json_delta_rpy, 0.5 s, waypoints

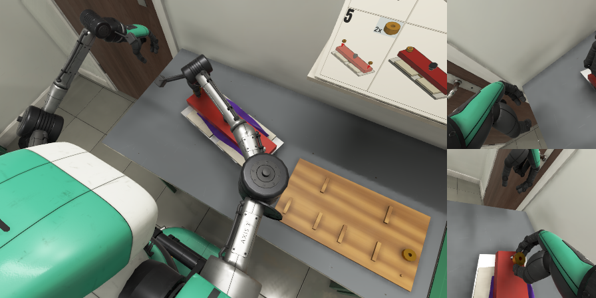R 608 186 93, -1 0 -100, 70 72 0, 22, tips 16 28 124, 24 66 125, 7 65 125, -10 43 56, -22 42 51. L 629 394 145, 1 1 -100, -100 0 -1, 38, tips 15 -20 124, 24 -73 125, 6 -73 126, -10 -40 67, -22 -39 59. Base. Camera 205 -245 783, 33 31 -89, 52 -85 -10

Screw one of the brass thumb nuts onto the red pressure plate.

{"right": {"position": {"x": 4.7, "y": 11.1, "z": -3.2}, "rotation": {"roll": 0.0, "pitch": -0.7, "yaw": -0.1}, "grip": 0.07, "thumb": {"thumb_x": 1.3, "thumb_y": 10.4, "thumb_z": -2.5}, "index": {"index_x": -0.9, "index_y": -5.8, "index_z": -1.6}, "middle": {"middle_x": -0.2, "middle_y": -4.0, "middle_z": -1.2}, "ring": {"ring_x": -0.3, "ring_y": 0.1, "ring_z": -0.2}, "little": {"little_x": 0.7, "little_y": -0.9, "little_z": 0.7}}, "left": {"position": {"x": -0.2, "y": -0.2, "z": 0.5}, "thumb": {"thumb_x": 0.1, "thumb_y": 0.2, "thumb_z": 0.0}, "index": {"index_x": -0.1, "index_y": 0.6, "index_z": 0.4}, "middle": {"middle_x": 0.7, "middle_y": 0.3, "middle_z": -0.6}, "ring": {"ring_x": 0.0, "ring_y": 0.0, "ring_z": 0.1}, "little": {"little_x": 0.8, "little_y": 0.1, "little_z": 0.2}}, "base": {"forward": 0.2, "left": 0.0, "turn_left": 0.0}}
